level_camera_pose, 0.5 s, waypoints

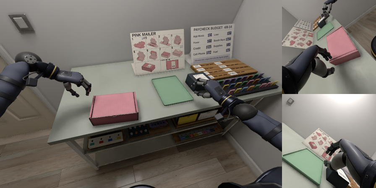R 288 407 451, -34 63 70, -32 -77 55, 22, tips 15 28 124, 24 66 125, 6 65 125, -10 40 66, -21 39 59. L -293 399 407, 7 100 3, -95 8 -31, 31, tips 15 -24 124, 24 -70 125, 6 -70 125, -10 -40 66, -21 -39 59. Base. Head -12 45. Camera 1329, 0 70 71, 100 0 0
R572602363466563570468423555022t500500500i500500500m500500500r500500500l500500500 L427600352507600503405508469031t500500500i500500500m500500500r500500500l500500500 B500500500 E500500

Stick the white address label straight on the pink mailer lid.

R605607373479551584487414549021m500499500l500500501 L427600352507600503405507469031
